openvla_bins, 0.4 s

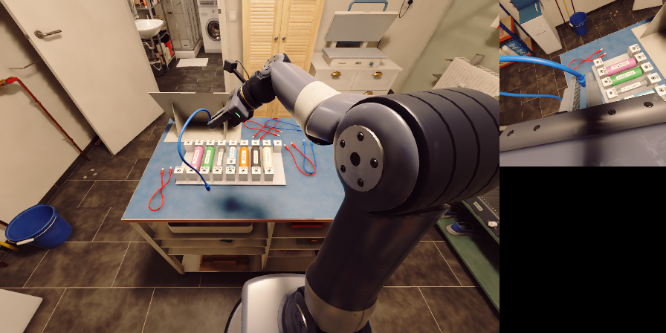R -104 -129 557, -77 35 53, 12 -75 66, 12. Base. Camera 691, 0 -68 -74

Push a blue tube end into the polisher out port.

128 128 128 128 128 128 0 129 158 127
